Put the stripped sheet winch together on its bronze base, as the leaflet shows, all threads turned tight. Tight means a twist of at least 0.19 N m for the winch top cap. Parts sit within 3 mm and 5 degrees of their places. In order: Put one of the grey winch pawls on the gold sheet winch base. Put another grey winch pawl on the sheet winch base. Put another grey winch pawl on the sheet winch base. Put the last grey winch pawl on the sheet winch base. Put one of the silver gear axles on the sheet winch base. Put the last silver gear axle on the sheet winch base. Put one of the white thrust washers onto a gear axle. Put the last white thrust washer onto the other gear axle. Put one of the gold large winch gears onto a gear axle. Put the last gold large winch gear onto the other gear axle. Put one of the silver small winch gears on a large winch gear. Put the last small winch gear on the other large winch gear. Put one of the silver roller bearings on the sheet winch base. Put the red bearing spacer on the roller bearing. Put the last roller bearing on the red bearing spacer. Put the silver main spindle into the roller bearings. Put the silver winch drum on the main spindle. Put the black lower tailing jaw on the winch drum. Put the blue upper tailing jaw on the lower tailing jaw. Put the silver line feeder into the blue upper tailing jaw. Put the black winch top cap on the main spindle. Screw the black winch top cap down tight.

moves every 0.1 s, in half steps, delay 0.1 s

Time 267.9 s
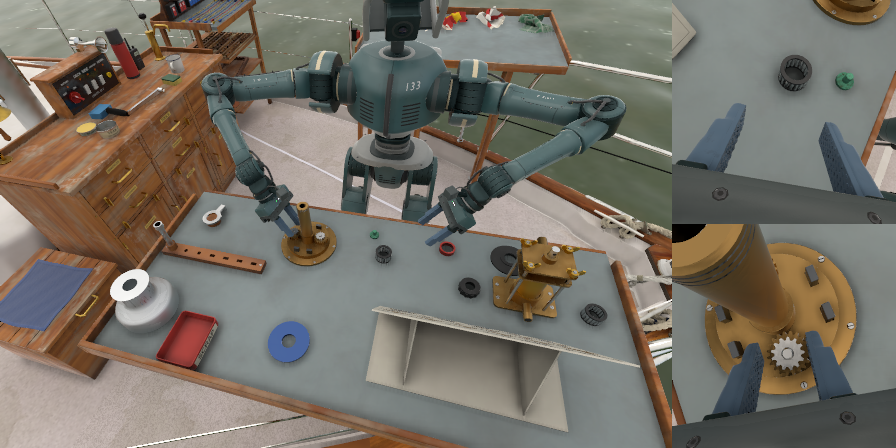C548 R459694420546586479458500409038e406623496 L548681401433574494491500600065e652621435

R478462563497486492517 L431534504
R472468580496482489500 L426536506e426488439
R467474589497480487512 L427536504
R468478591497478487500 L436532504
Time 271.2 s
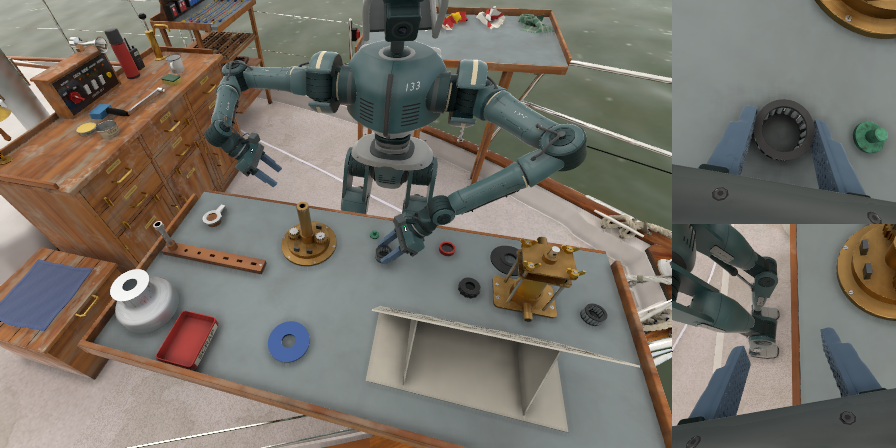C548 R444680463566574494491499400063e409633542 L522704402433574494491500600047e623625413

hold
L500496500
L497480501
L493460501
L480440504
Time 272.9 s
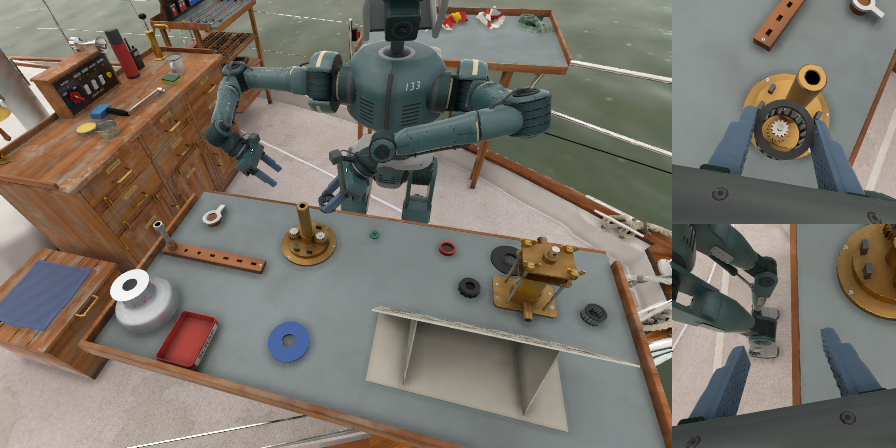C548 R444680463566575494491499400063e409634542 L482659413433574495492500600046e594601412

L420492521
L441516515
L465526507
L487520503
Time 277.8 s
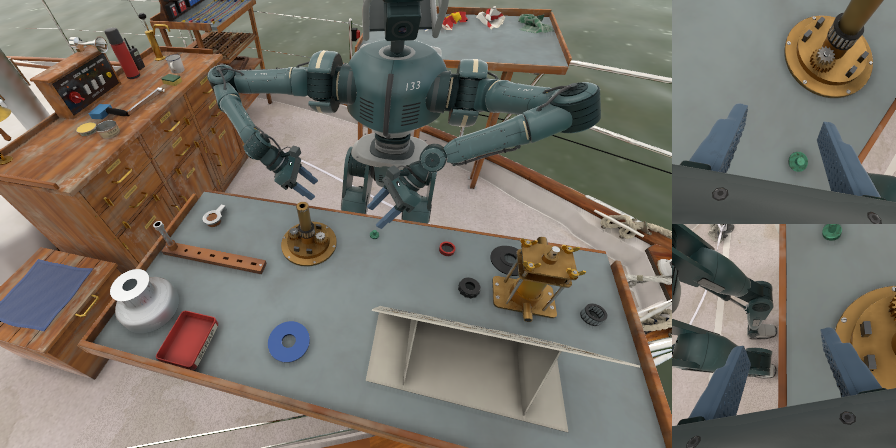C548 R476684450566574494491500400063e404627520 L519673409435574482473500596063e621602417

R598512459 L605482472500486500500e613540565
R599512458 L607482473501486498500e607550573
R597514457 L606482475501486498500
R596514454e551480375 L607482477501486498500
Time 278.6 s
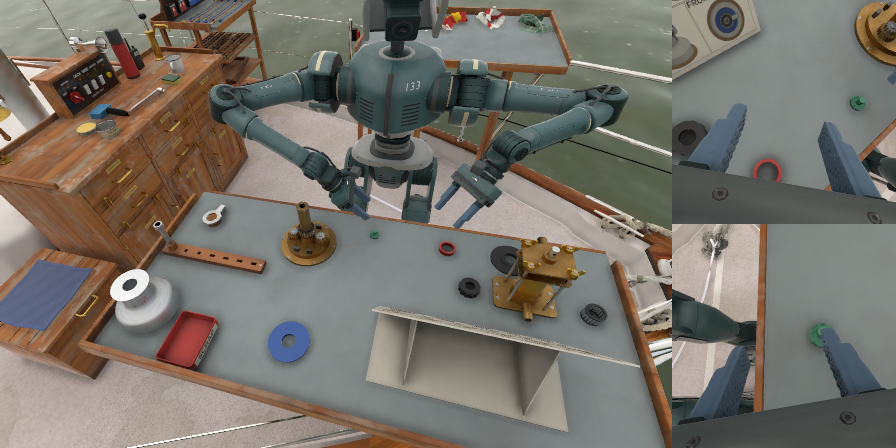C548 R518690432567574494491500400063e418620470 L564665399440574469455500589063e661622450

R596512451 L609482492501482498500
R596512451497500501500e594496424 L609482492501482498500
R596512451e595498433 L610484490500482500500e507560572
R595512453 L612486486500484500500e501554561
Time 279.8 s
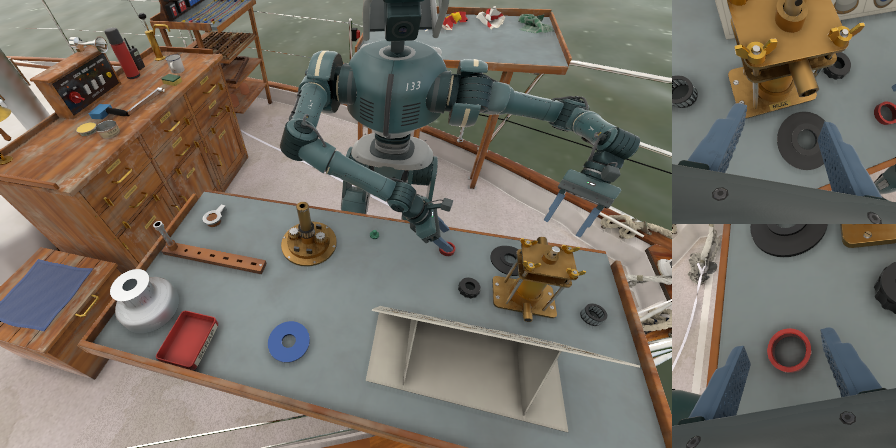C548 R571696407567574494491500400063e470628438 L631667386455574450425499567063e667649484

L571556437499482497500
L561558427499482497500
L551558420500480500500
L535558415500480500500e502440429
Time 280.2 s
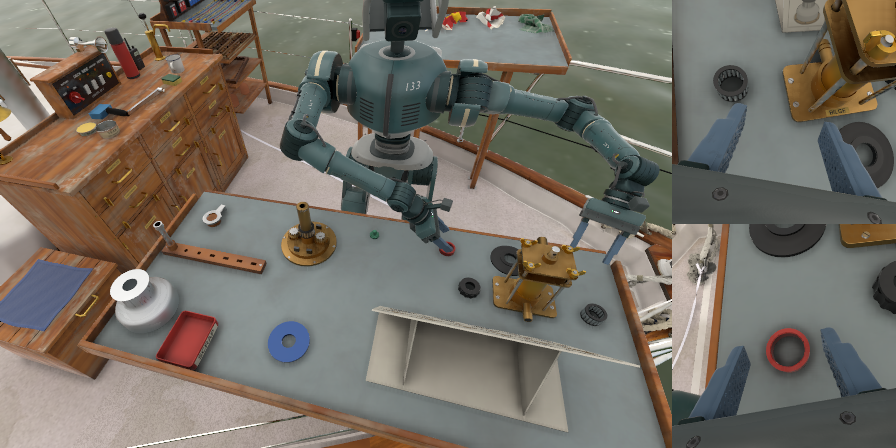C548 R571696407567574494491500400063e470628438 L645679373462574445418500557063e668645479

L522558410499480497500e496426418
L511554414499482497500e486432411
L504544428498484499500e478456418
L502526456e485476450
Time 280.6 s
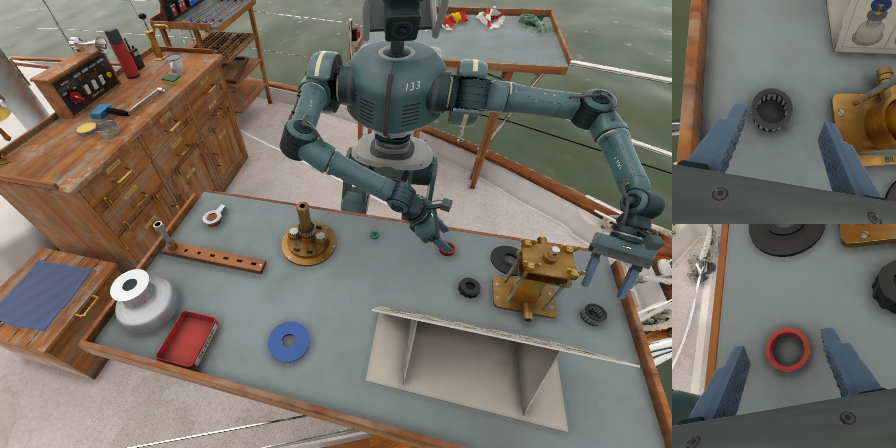C548 R571696406567574494491500400063e470628438 L650691355470575441411500545063e666632463

L497510483e494492481
Le499498497
hold
hold
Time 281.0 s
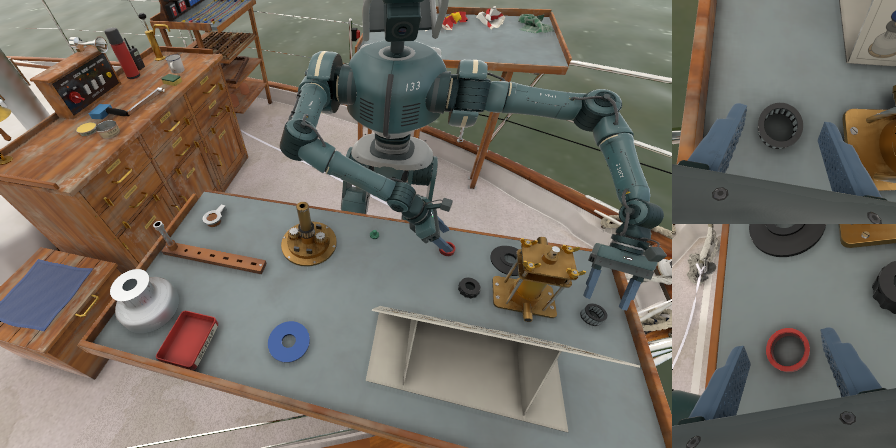C548 R571696407567574494491500400063e470628438 L650693352471574439410500543063e664629456

hold
hold
R501500498 L498500499
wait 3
R511520501
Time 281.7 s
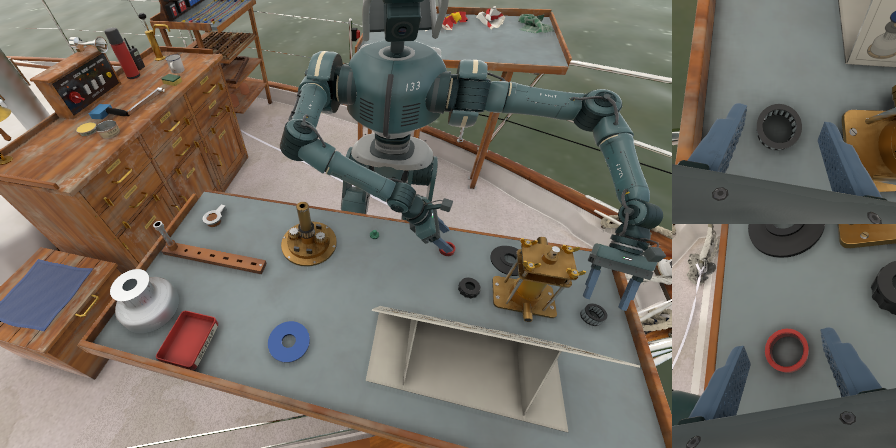C548 R571696406567574494491500400063e470629438 L649693351471574439410500543063e664629456

R520538501
R517542502
R507532499
R500522500
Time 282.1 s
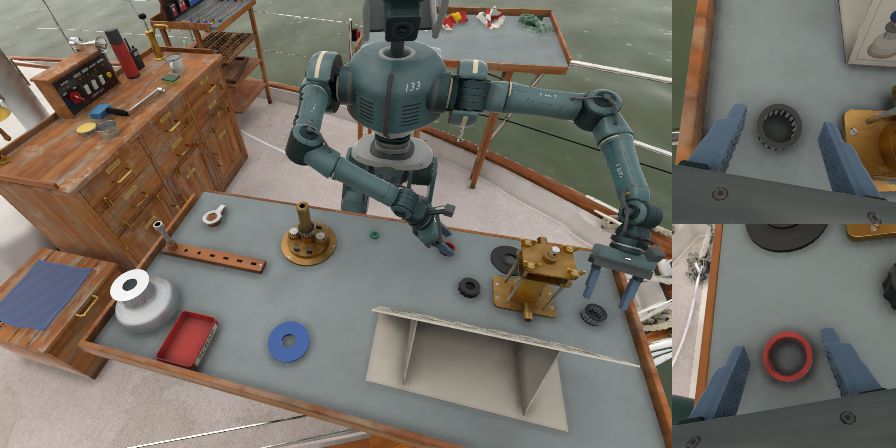C548 R573702406567574494491500400063e473633437 L649693351471574439410500543063e664629456

R498518499
hold
hold
hold
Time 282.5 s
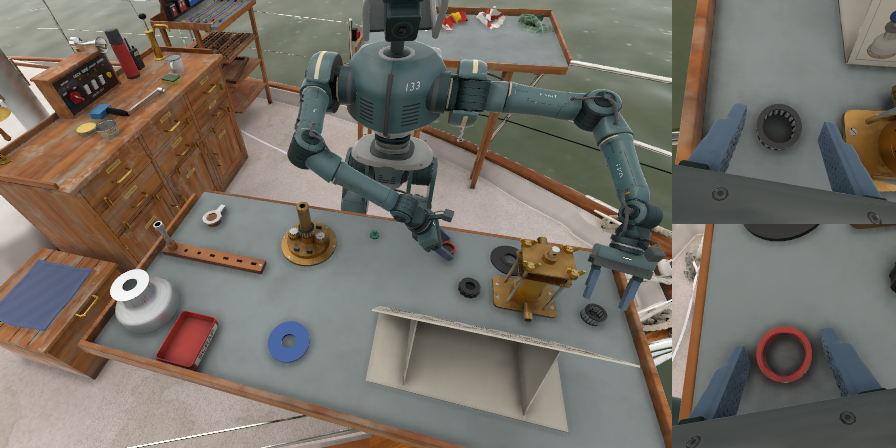C548 R573706406567574494491500400063e474635437 L649693351471574439410500543063e664629456

R500500500500498500473
hold
R500500500500500500500
R500500500
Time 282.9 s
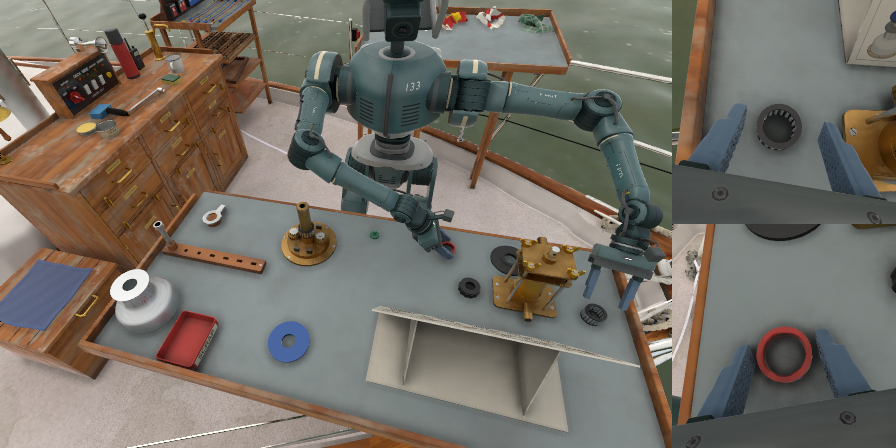C548 R573706406567574494491500400049e474636437 L649693351471574439410500543063e664629456

hold
hold
R497490501
R495470502
R479450501
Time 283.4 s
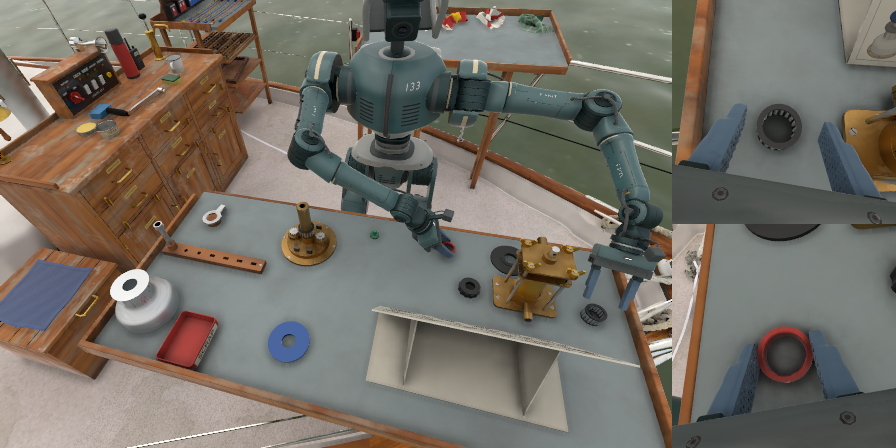C548 R573706406567574494491500400044e473635437 L649693351471574439410500543063e664629456

R458440504
R433438505
R416444507
R408450510
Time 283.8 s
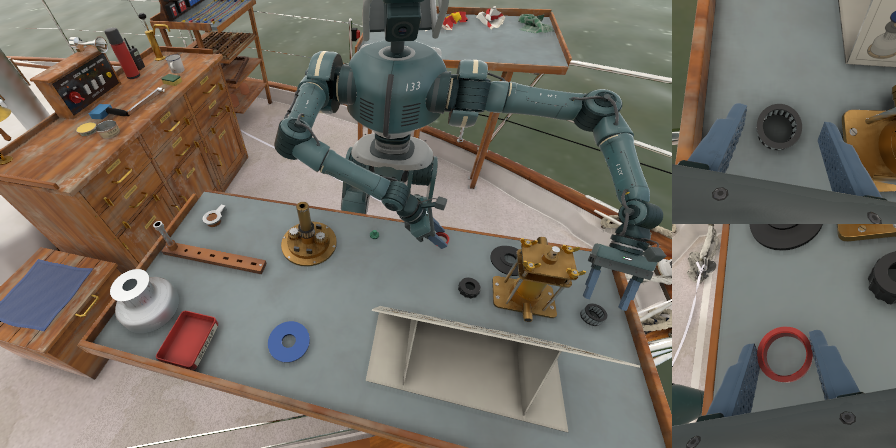C548 R565694407567574494491499400044e464627439 L649693351471574439410500543063e664629456

R403452510
R403454510502500501500e412476543
R403456510e416480548
R403458510e421486552
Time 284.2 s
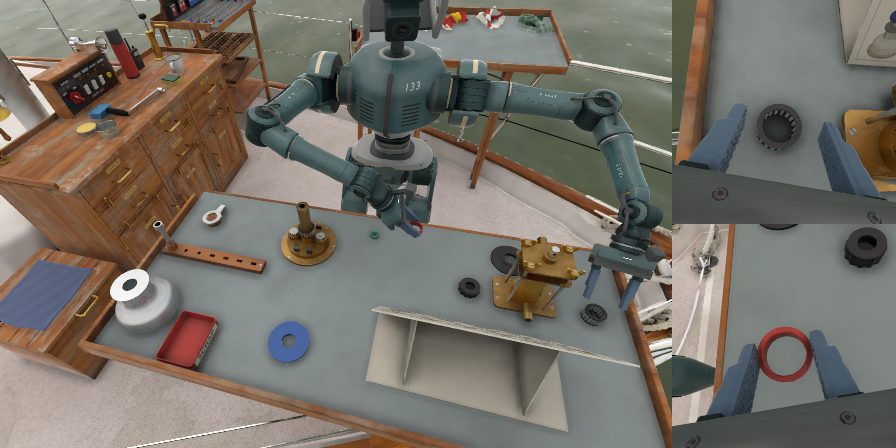C548 R545684409567574493491499400044e445621446 L649693351471574439410500543063e664629456

R402458509e422492558
R402458509e427494562
R402458509e432496565
R402458509e438498567
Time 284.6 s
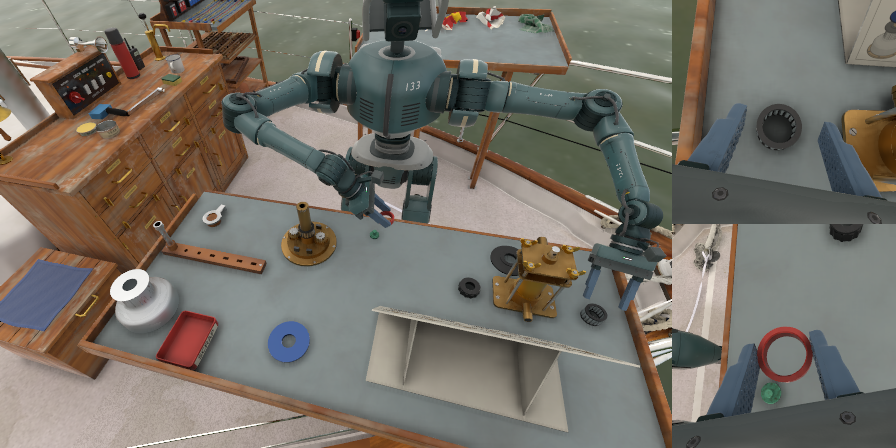C548 R524675411566574493491499400044e429619458 L649693351471574439410500543063e664629456

R402458509e444498568
R402458509e451500567
R402460509503500499500e460498563
R400462508e465498561
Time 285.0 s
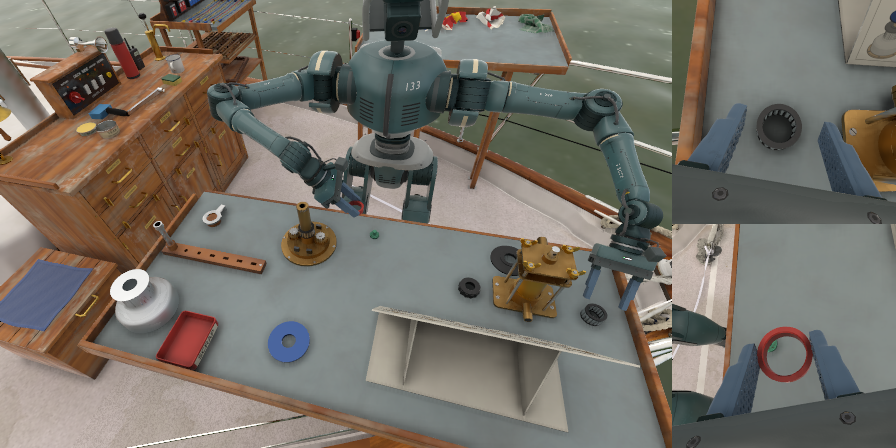C548 R503666414566574493491499400044e417618473 L649693351471574439410500543063e664629456

R398466508
R400476508
R404488508
R421506506
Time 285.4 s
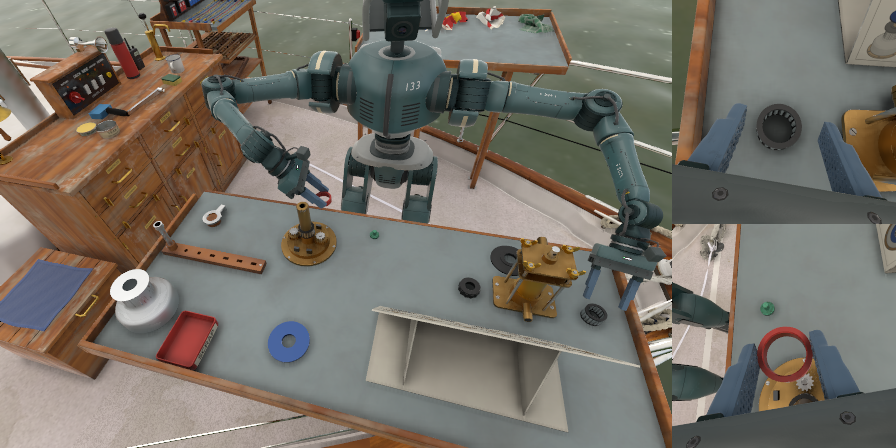C548 R482659416567574494491500400044e410619485 L649693351471574439410500543063e664629456

R449526504
R472528502
R488516501
hold
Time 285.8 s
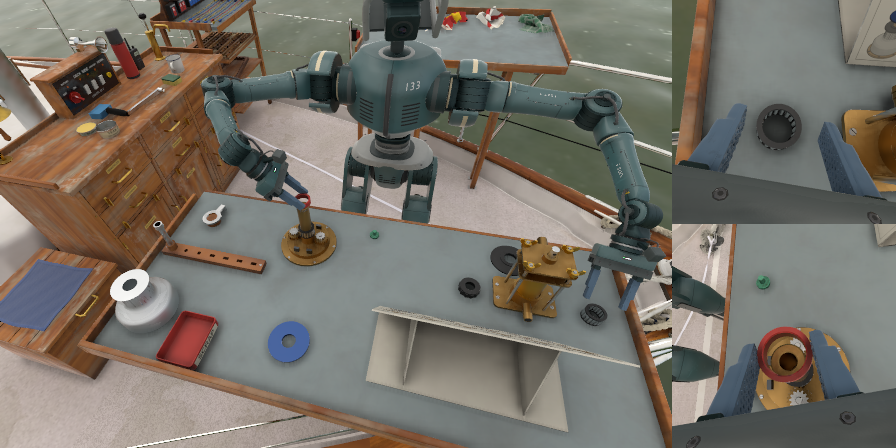C548 R470662417567574494491500400044e408622490 L649693351471574439410500543063e664629456

hold
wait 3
R503498499
hold
hold
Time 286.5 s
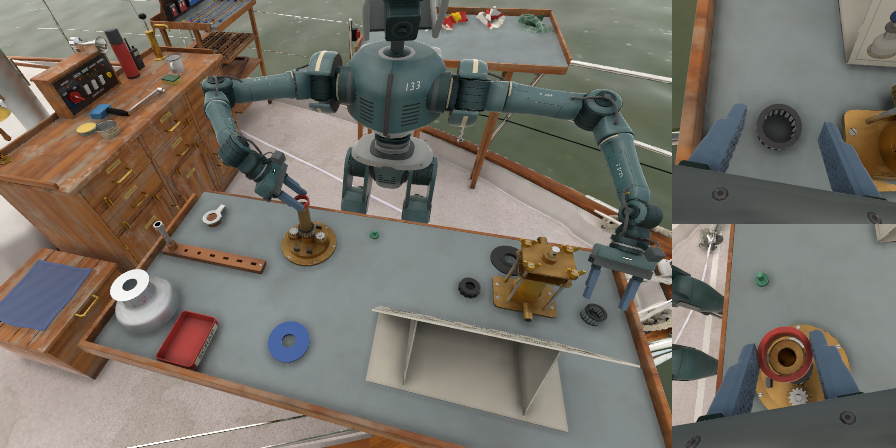C548 R470662417567574494491500400044e408622490 L649693351471574439410500543063e664629456

hold
hold
R499504502
R501508503
R499512502
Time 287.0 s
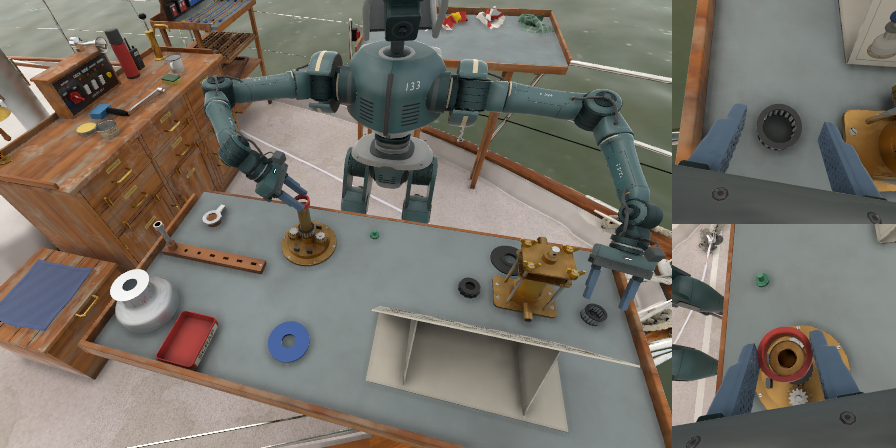C548 R470663417567574494491500400044e408622490 L649693351471574439410500543063e664629456

R500512500
R500512500
R500512500
R500512500
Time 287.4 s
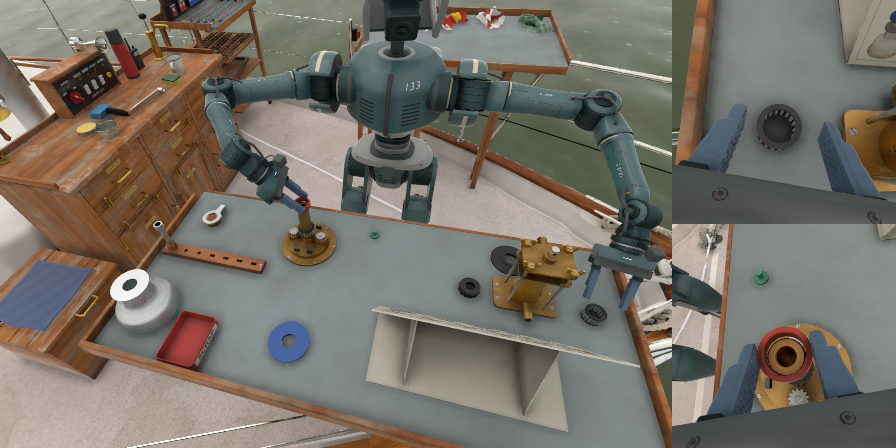C548 R470665417567574494491500400044e408623491 L649693351471574439410500543063e664629456

R500516500
R500514500
Re501498498
hold
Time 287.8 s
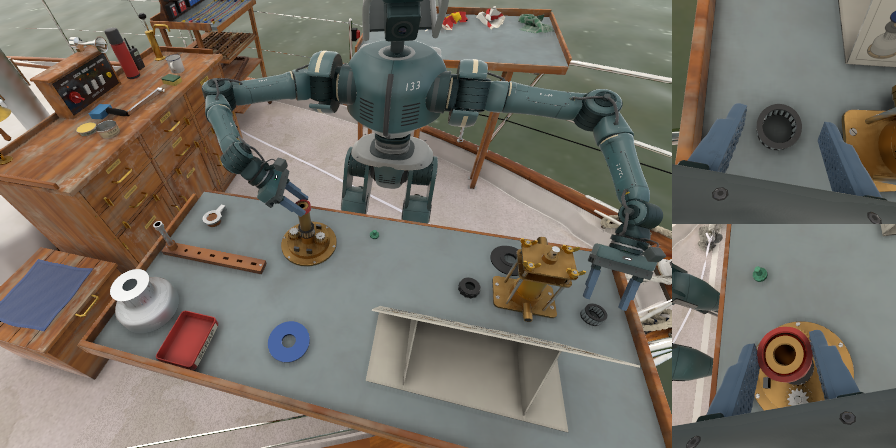C548 R470668417567574494491500400044e408624491 L649693351471574439410500543063e664629456

R500500500
hold
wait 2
R500516500 L495520491
R500532500e498506499 L491540482e486502469
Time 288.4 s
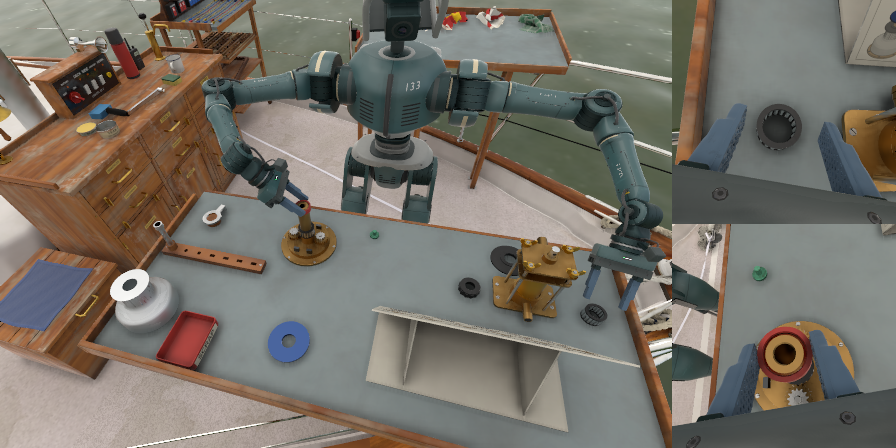C548 R470668417567574494491500400044e408623491 L649693351471574439410500543063e664629456

R500544500e499504497 L492548485e487510471
R500544500e500514496 L496542494
R500544500e500518496 L500530500
R500544500 L499522502
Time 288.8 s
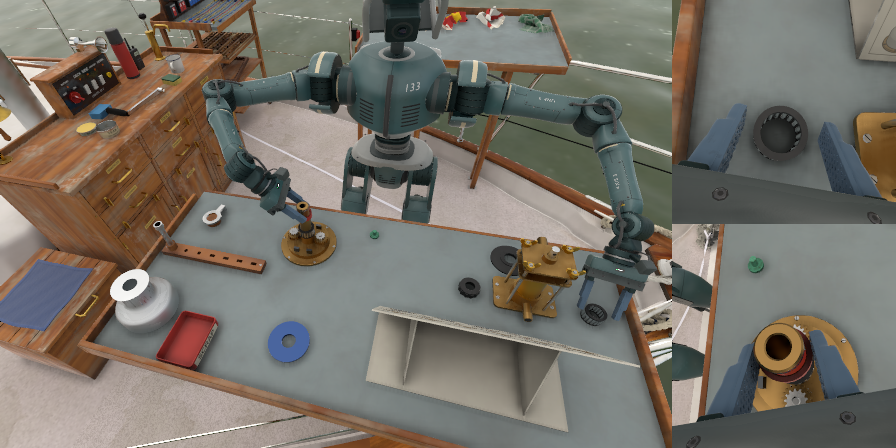C548 R470676417567574494491500400044e408625490 L648701349471574440410500543063e662630451

R500540500 L502514501
R500532500
R499524502 L500500500
R500516500
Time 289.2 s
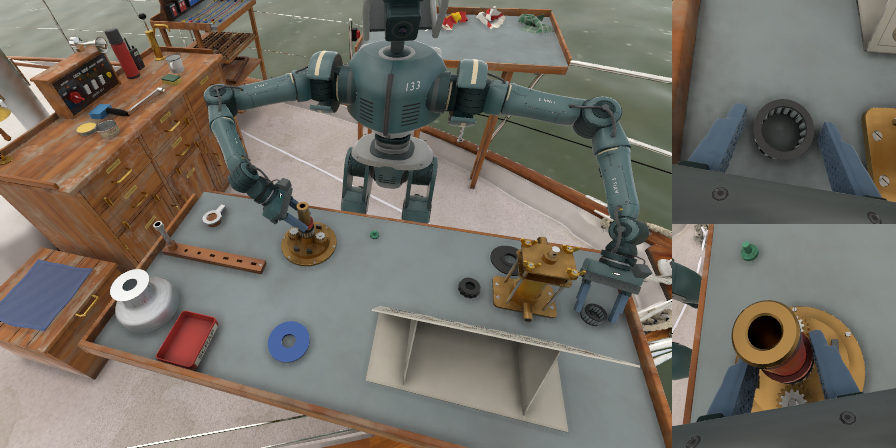C548 R470684417567574494491500400044e408628489 L648704349472574439410500543063e661630449

hold
hold
R500500500500500500510 L500500500500500500475
hold
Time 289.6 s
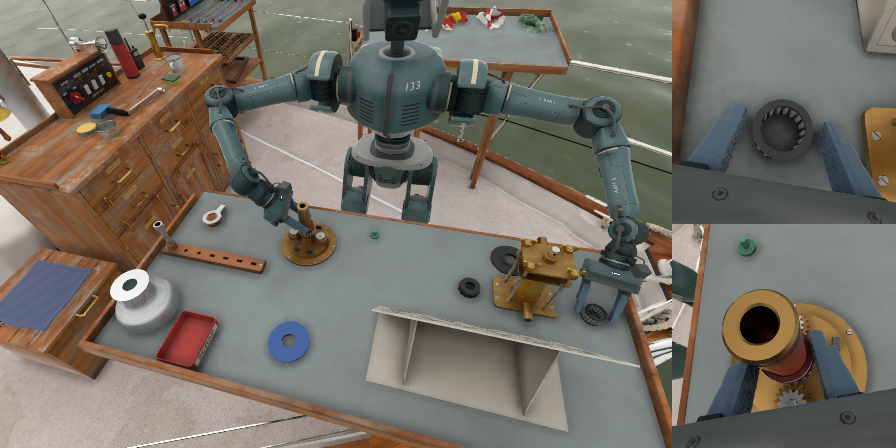C548 R470686417567574494491500400044e408629489 L648704349472574439410500543063e661630449

hold
R500500500
hold
hold
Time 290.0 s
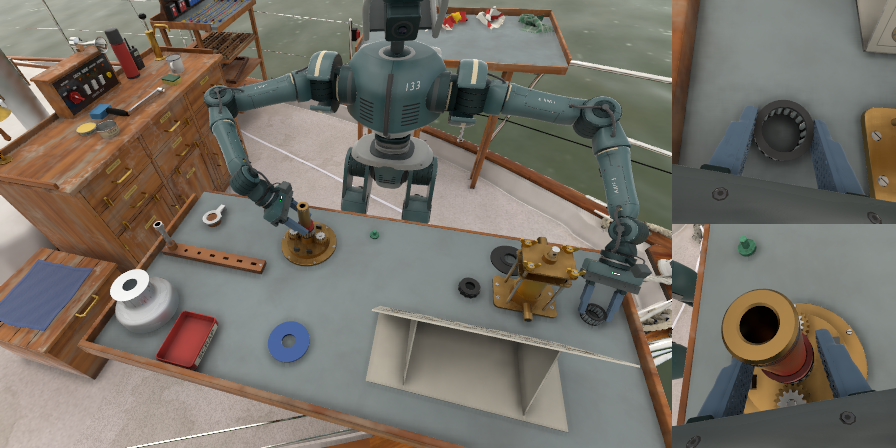C548 R470686417567574494491500400054e408629489 L648704349472574439410500543045e661630449

R497496501 L500496500
R488478501 L499478497
R475460501499504502497 L496456494
R445456504499510506500 L490434484500502500500
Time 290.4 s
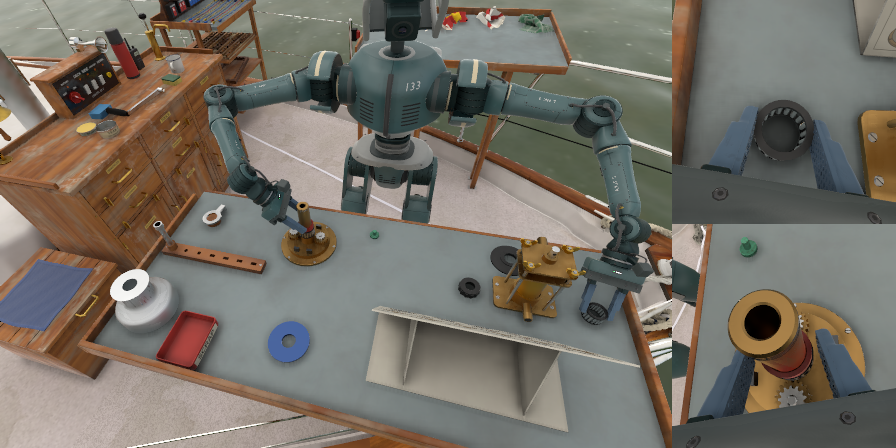C548 R468683417567574494491500400054e408629490 L648701348472574439410500543045e661630450

R418464508501516507500 L483420476500504500500
R408472506503526508500 L474412463500506500500
R411480500503532508497 L467410455500506500500
R424488496503534508500 L462412450500508500500
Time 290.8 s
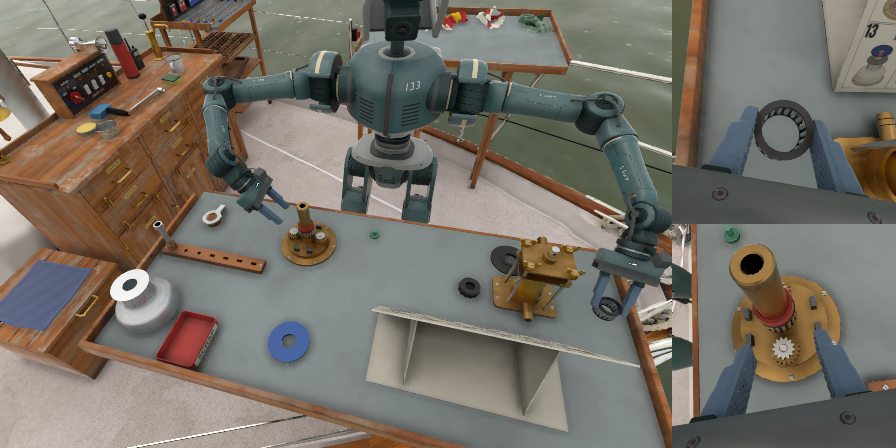C548 R452676418561578485476500403048e405626499 L644685343469574440411500546045e661627449

R432492493505536509500e496490536 L457412452500508500500
R436494493505536509500e497488528 L444420459500508500500
R436494493503536508496 L430428470500508500500
R438496494503536508500 L416442490500508500500
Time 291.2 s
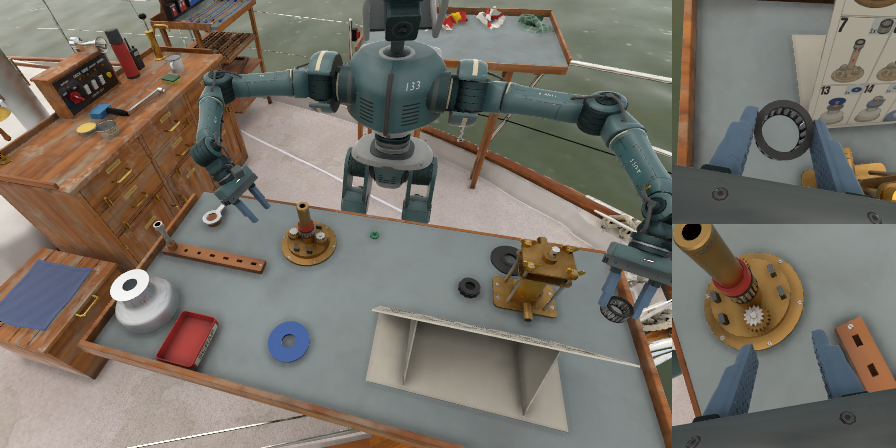C548 R438674417551582472452500412044e404625506 L633667334466575443414500551045e656621441

R437496496505538507500 L403452510500508500500
R440496495505536507500 L401466525499508502500
R440494495505536507500 L400474531499508502500
R438494494505536507500 L397482536500506500500
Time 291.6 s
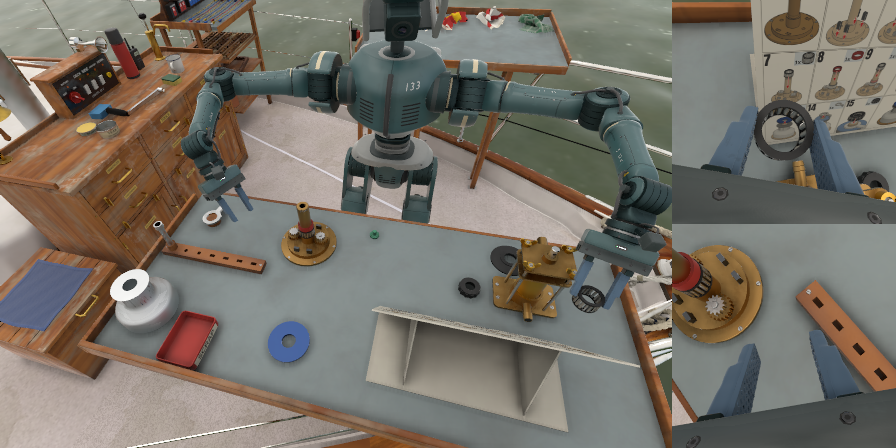C548 R425674416538585464430500428044e404625511 L614658336463574444417500556045e654617439

R437494496506536505500 L396486538500506500500
R436496498506536505500 L397492541500508500500
R439496497508536506500 L401494542500508500500e487480489
R439494497509536504500 L402496545500508500500
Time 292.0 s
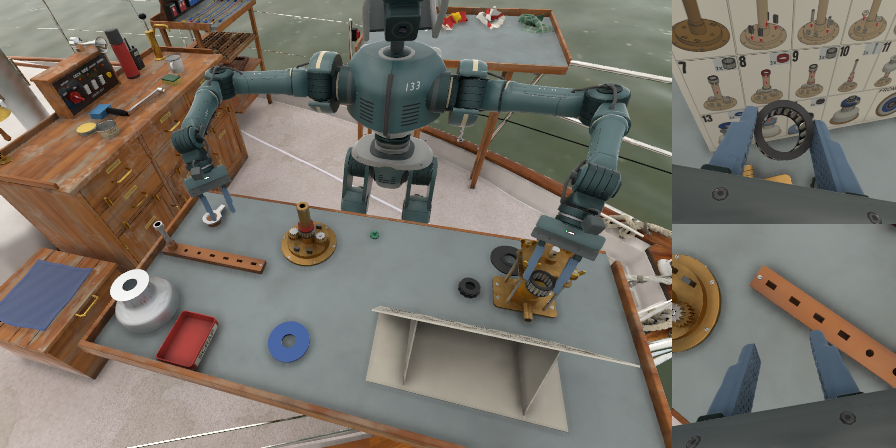C548 R411672415524588459414500449044e404624512 L592655344460574446420500560045e653615438

R438494498507536504500 L402496550499508502500
R436496498507538504500 L403498552499508502500
R438496498507538504500 L404496553500506500500
R438494498510536503500 L404496553502506501500e470470479
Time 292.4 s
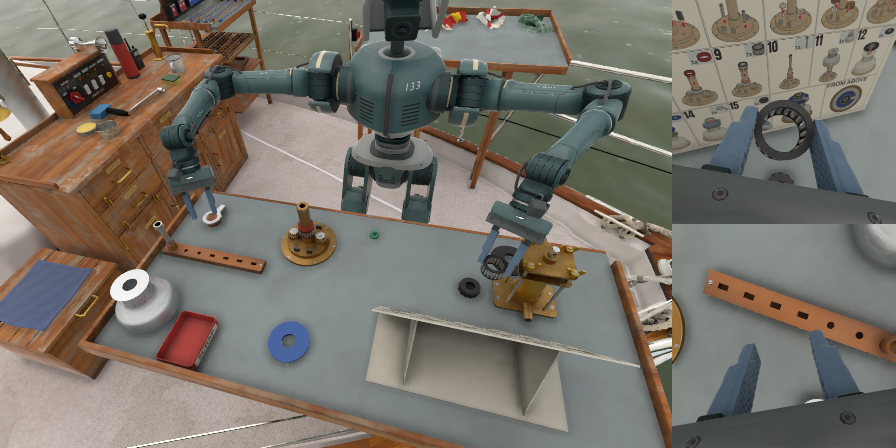C548 R398671415511591460403500474044e404623511 L572655355457574448423501564045e650611436

R440494499508536502500e503486481 L406498554502508501500e465466476
R438494498508536502500 L405498556500508500500
R440496499508536502500 L405498556500508500500
R440496499509536500500 L406498554500508500500
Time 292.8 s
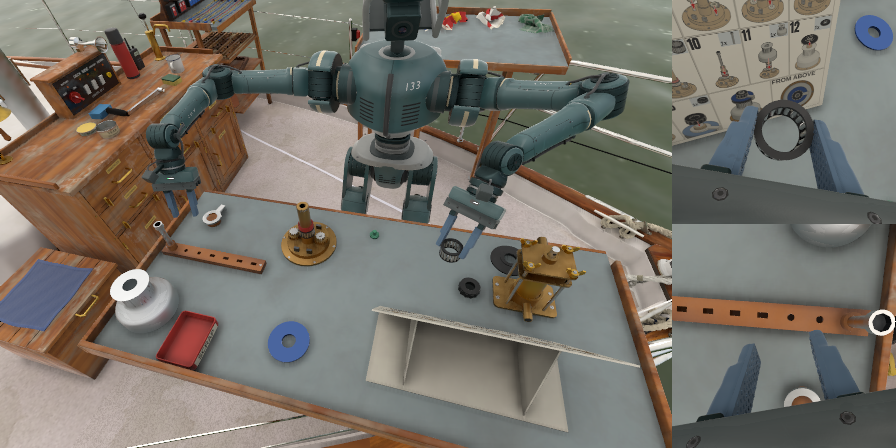C548 R386670415500593464400500500044e404621507 L552654367455574450426501568045e643605431

R440496499509536500500 L404498555500506500500e442468469
R440496499509536500500 L405498556500506500500e435466470
R442496500507536499500 L405496556499508502500e431468473
R445496499507534499500 L404498555501508503500e427474473
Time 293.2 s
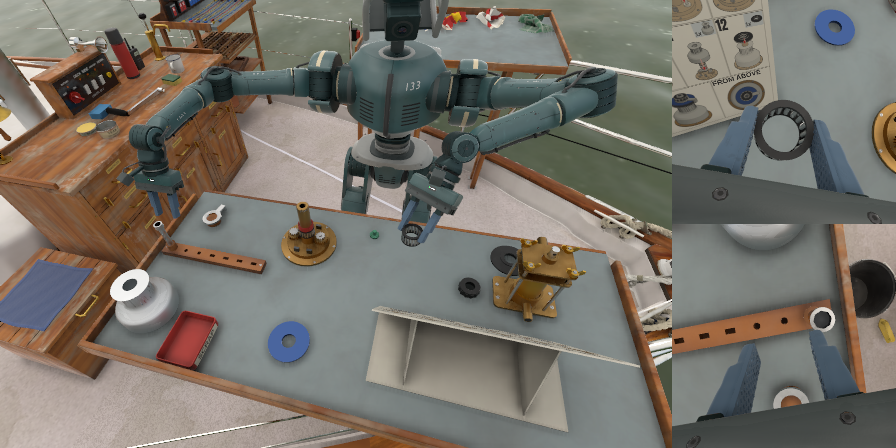C548 R373669415493596471404500526044e405619501 L532654378453574453430501571045e630598424

R453498501507528499500 L406498554502508501500e423478475
R471498499504518500500 L406498554500508500500e417478479
L406496554500506500500e412480483
L404496555499506502500e409482486
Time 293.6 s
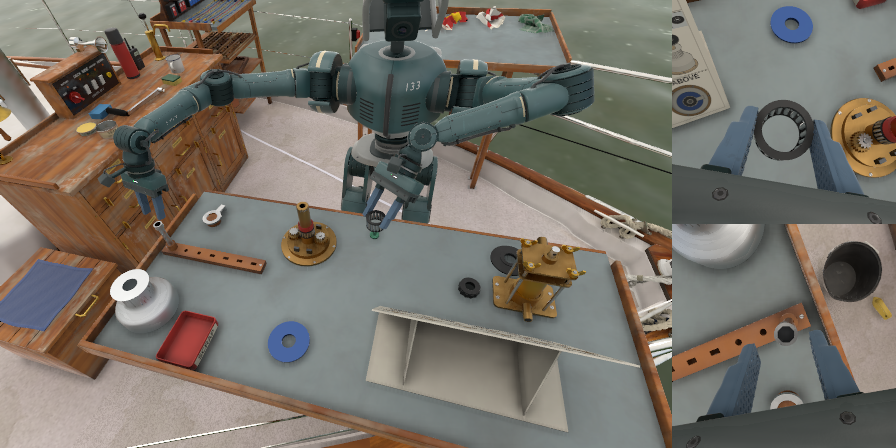C548 R365669415489597477410500543044e407618493 L512654390450574456434500575045e614593419

L405498556500508500500e409486491
R500500500 L406498554500508500500e408490497
L405498556500508500500e405494502
L406500554499508502500e408498506
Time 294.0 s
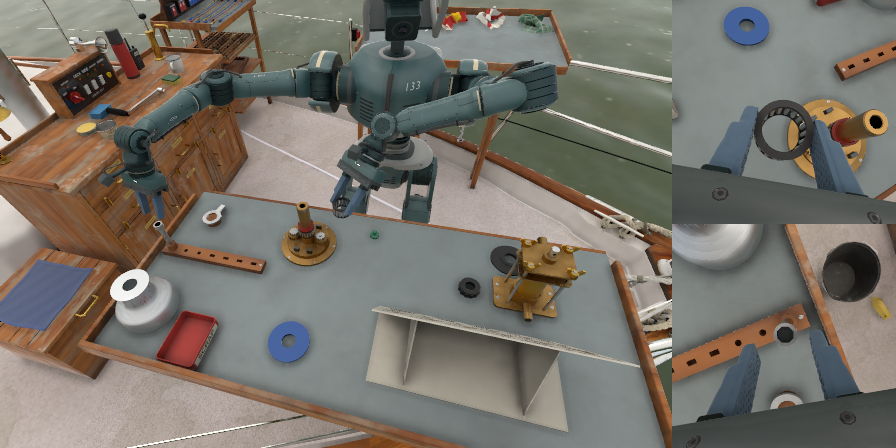C548 R365669415489597477410500543044e407618493 L492653402448575458438500578045e594590417

L406504554499506502500e408502510
L414512551500506500500e413508513
L421518546500506500500e420514514
L446528533e443518507
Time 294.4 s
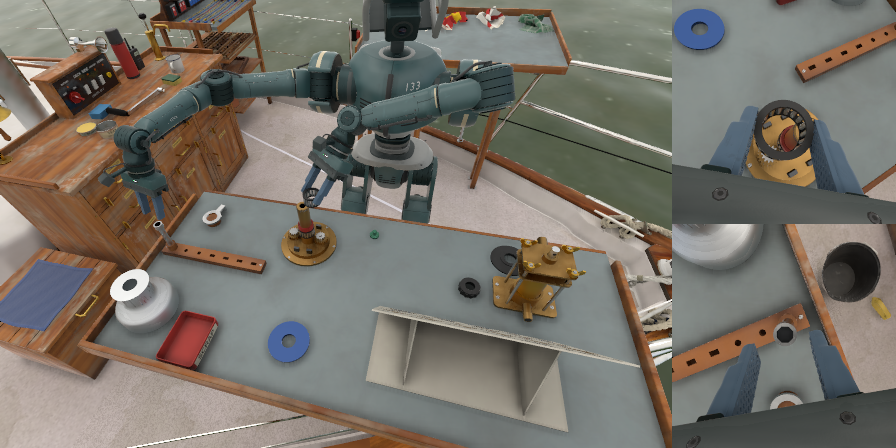C548 R365669415489597477410500543044e407618493 L473655413446575461441500581045e574590419

L468536520499504502500e461518503
L488524507
hold
L500500500
